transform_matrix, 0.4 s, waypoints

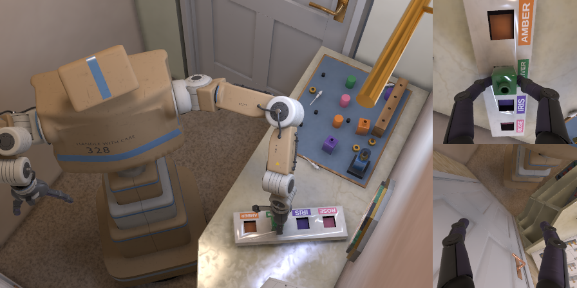R 282 -226 1210, 0 0 -100, 0 100 0, 126, tips 0 -74 146, 0 74 147. L 388 452 906, 0 1 -100, -98 19 0, 35, tips 0 26 146, 0 -26 147. Base. Camera 928 148 2571, -46 9 -88, 24 97 -2
right matrix: -1.000 -0.001 -0.001 0.282 -0.001 1.000 -0.001 -0.226 0.001 -0.001 -1.000 1.210; gripper: 0.126; thumb: 0.000 -0.074 0.146; index: 0.000 0.074 0.147
left matrix: -0.190 -0.982 0.000 0.388 -0.982 0.190 0.008 0.452 -0.008 0.002 -1.000 0.906; gripper: 0.035; thumb: 0.000 0.026 0.146; index: 0.000 -0.026 0.147
base: 0.000 0.000 0.000

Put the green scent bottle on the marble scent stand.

right matrix: -1.000 -0.001 -0.002 0.282 -0.001 1.000 -0.001 -0.226 0.002 -0.001 -1.000 1.210
left matrix: -0.190 -0.982 0.001 0.388 -0.982 0.190 0.008 0.452 -0.008 0.001 -1.000 0.912; gripper: 0.034; thumb: 0.000 0.027 0.146
